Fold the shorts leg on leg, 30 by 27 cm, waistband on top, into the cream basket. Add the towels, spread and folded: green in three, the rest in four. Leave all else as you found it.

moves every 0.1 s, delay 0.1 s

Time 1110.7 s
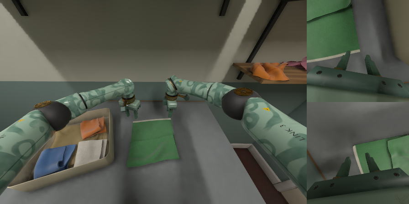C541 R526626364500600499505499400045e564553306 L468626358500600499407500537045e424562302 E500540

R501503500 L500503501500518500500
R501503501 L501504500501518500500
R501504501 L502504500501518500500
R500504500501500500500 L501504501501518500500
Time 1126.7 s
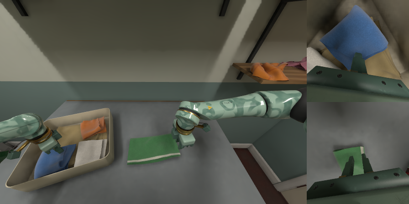C541 R532622311500600500519500402024e599546297 L385635308499600500420500560000e365552244 E500540

L500504500
L500503500
hold
L500499500
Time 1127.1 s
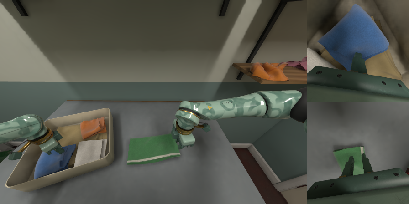C541 R532622311500600500519500402024e599546297 L385637308499600500420499560000e365553245 E500540

hold
hold
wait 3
L501500500
L503500500
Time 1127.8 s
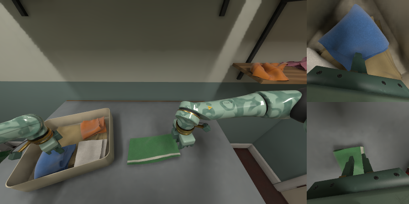C541 R532622311500600500519500402024e599546297 L385636308499600500420499560000e365553245 E500540

L505500501
L506500502
L506500502
L506500502500500499500
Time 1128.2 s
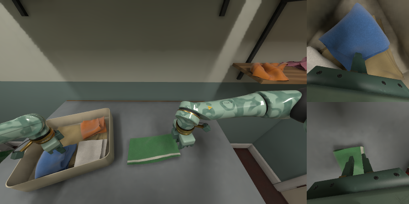C541 R532622311500600500519500402024e599546297 L387636309499600500420499560000e365553245 E500540

L505500501
L503500501
hold
hold
